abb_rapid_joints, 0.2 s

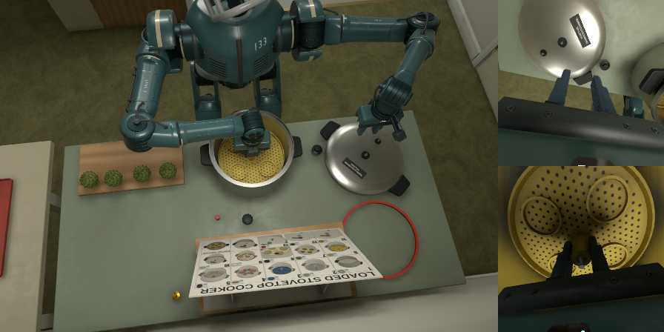R joints 98 14 -100 111 -86 80 -83, 342 13 889, 1 0 -100, 0 100 0, 25. L joints 124 77 -105 116 -75 104 -140, 361 359 1024, 0 0 -100, 1 -100 0, 34. Torso joints 335. Base. Camera 767 -54 1962, -33 5 -94, 12 99 1
T_ROB_R: MoveAbsJ [97.7,13.6,-99.8,111.1,-86.3,80.0,-83.2], vmax, fine, tool0;
T_ROB_R: g_MoveTo 25.2;
T_ROB_L: MoveAbsJ [124.3,77.4,-104.5,115.8,-75.0,103.9,-140.1], vmax, fine, tool0;
T_ROB_L: g_MoveTo 34.3;
Set_torso [335.4];
Set_base [0.0,0.0,0.0];

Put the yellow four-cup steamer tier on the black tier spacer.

T_ROB_R: MoveAbsJ [97.7,13.7,-99.8,111.2,-86.3,79.9,-83.2], vmax, fine, tool0;
T_ROB_R: g_MoveTo 37.2;
Set_base [0.1,0.2,0.0];
